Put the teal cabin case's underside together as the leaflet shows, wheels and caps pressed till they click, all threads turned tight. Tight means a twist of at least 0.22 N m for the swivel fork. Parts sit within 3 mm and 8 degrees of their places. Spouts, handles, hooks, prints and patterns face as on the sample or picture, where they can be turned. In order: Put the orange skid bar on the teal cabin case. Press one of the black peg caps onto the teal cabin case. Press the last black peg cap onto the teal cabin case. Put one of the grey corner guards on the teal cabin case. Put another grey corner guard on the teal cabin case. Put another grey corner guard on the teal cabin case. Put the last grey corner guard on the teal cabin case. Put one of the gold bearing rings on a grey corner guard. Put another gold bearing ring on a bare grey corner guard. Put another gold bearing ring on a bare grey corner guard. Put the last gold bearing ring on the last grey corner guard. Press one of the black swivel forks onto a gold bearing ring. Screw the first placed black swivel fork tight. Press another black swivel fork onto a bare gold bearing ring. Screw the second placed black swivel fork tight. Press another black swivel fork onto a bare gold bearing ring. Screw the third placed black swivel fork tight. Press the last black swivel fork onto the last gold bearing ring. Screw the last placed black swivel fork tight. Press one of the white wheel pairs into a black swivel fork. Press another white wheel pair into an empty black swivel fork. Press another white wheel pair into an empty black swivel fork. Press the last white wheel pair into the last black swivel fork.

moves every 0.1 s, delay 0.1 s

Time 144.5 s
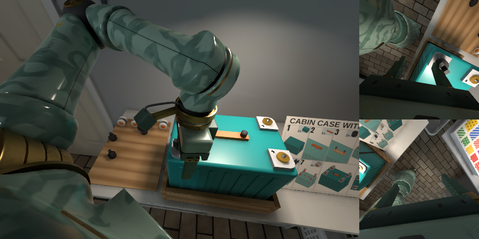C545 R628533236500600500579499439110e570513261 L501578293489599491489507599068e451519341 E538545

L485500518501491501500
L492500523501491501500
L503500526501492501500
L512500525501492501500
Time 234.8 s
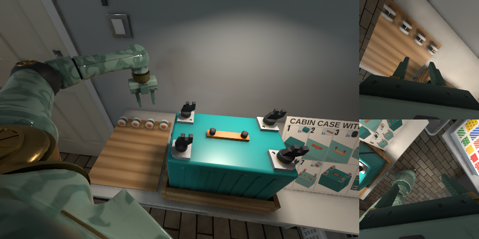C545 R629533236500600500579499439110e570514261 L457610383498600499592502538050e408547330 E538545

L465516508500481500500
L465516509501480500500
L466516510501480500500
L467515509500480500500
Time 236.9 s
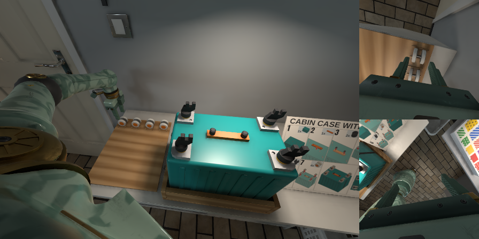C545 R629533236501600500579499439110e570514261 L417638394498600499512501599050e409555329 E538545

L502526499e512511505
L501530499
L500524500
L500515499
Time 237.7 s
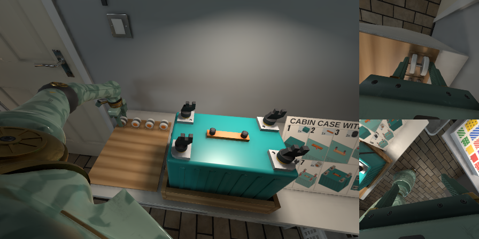C545 R629533236501600500579499439110e570513261 L417651394498600499512501599050e415562331 E538545

L500499500500500500460
L500499500500500500460
L500499500500500500490
L500499500501500500490
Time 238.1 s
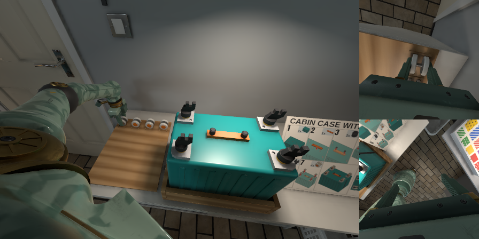C545 R629533236501600499579499439110e570513261 L417651394498600499513502599037e415562331 E538545

L500499500501500500490
L500500499500500500500
hold
hold
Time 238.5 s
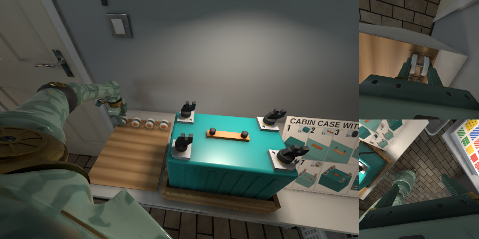C545 R629533236501600499579499439110e570513261 L417651394498600499513501599037e415561331 E538545

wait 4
L501500500
hold
hold
L501492500
L502483499
L506470493
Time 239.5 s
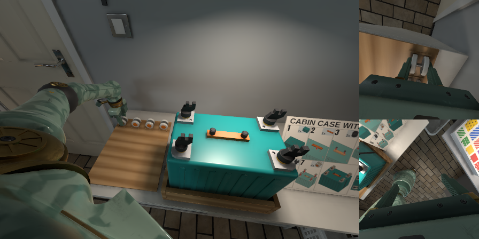C545 R629533236501600499579499439110e570513260 L418649394498600499513501599037e413559330 E538545

L513460486
L520456478
L526459472
L530462468
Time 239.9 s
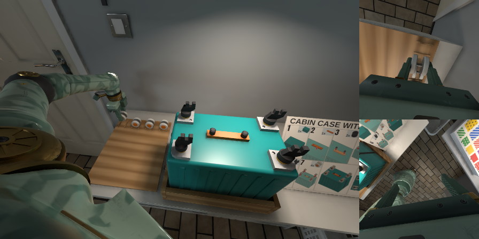C545 R629533236501600499579499439110e570513261 L424634388498600500512500599037e401548325 E538545

L532464468
L532465467
L533466467499499500500
L534465467
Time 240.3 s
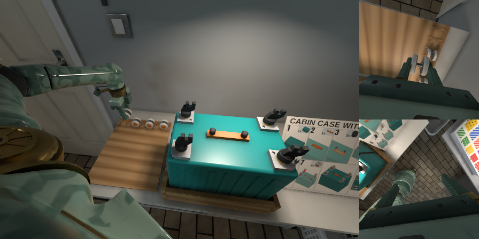C545 R629533236501600499579499439110e570513261 L437619375498600500512500599037e395542320 E538545

L534466468
L534465468
L534465468
L535464469
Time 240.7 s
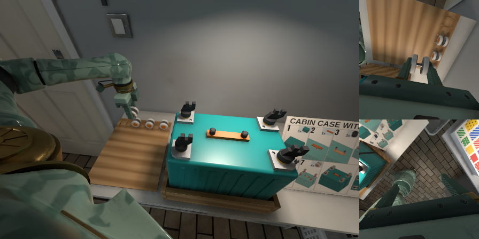C545 R629533236501600499579499439110e570513261 L451605362498600501511499599037e395540319 E538545

L535464470
L534464470
L534464471
L534464471e521497519
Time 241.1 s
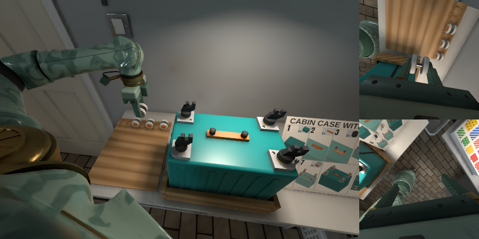C545 R629533236501600499579499439110e570513261 L465591350498600501511499599037e400541324 E538545

L535463470499499500500
L535465468
L535467466
L535471465
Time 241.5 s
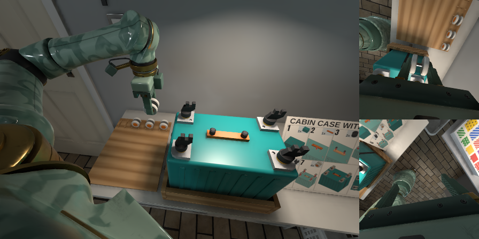C545 R629533236501600499579499439110e570514261 L480576338499600501510499600037e412538333 E538545

L536475462
L536480458
L534485458
L531491460
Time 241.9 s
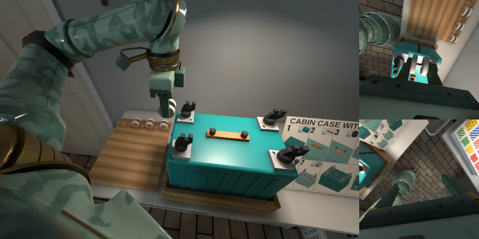C545 R629533236501600499579499439110e570514261 L493567324499600501510499600037e425532339 E538545

L527497463
L518501475499499499500
L510503486
hold
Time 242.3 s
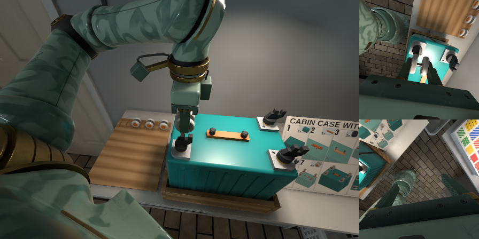C545 R628533236500600499579499439110e570514261 L504566310499600501509499600037e442526342 E538545

L500501498
L500500499
hold
hold
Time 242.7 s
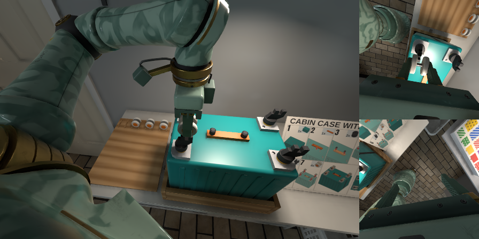C545 R629533236501600499579499439110e570513261 L505566309500600500509500600037e443526342 E538545

hold
hold
L500507499
L500514499
L500519500
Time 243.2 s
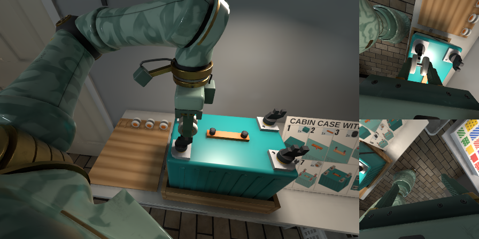C545 R629533236501600500579499439110e570514261 L505568309500600500509500600037e443528342 E538545

L499520500500499500500
L499517500
L500513499
L500512499
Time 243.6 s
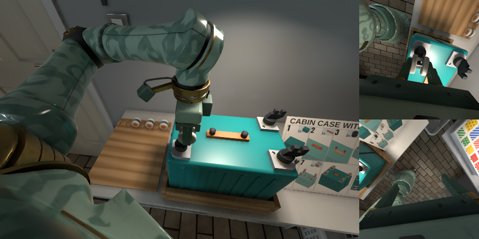C545 R629533236501600500579499439110e570513261 L505576309499600500508500600037e442533343 E538545

L500513499
L500512500
L500512500
hold
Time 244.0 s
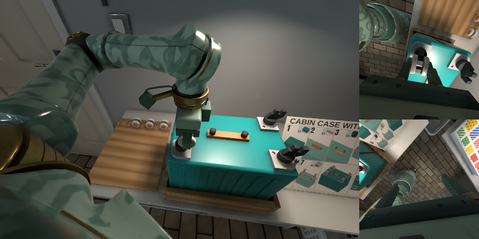C545 R629533236501600500579499439110e570514261 L505579309500600500508500600037e443535343 E538545

hold
L500508500
L500504500
L500501500
L500499500
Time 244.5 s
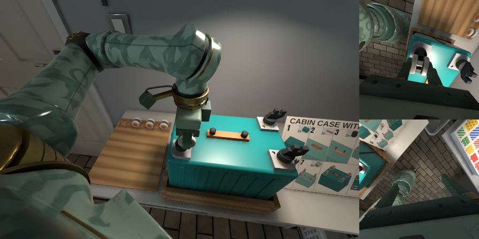C545 R629533236501600500579499439110e570514261 L505578309500600500508500600037e442534343 E538545

L501498500
hold
hold
L501498500500500500513
hold
